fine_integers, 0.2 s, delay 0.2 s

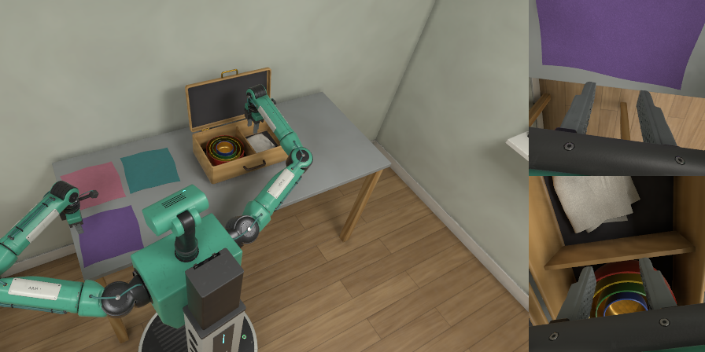R 542 -647 985, 2 -1 -100, -99 12 -2, 47. L 484 239 918, 0 0 -100, -98 20 0, 44. Base. Camera -577 311 2293, 48 -46 -75, -60 -79 11
54168,-64676,98537,-20753,23471,-255,4688,48420,23949,91839,19876,-24294,65,4445,0,0,0

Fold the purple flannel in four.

52798,-56516,98479,-20733,23455,-208,4688,48441,23946,91826,19869,-24288,85,4444,0,0,-1
